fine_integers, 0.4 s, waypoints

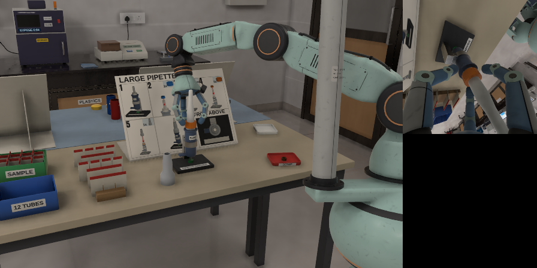R 309 503 152, -45 -13 -89, -85 -26 47, 52, tips 0 -34 147, 30 17 147, -29 17 147. Base. Camera -902 531 555, 94 -5 -35, -5 -100 1
30890,50281,15189,21910,-16265,-4113,5154,0,-3351,14686,2950,1680,14679,-2912,1729,14651,0,0,0

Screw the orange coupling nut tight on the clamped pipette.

30562,50351,15175,23136,-13956,-3417,5195,0,-3347,14690,2952,1681,14674,-2902,1727,14654,-10,2,0
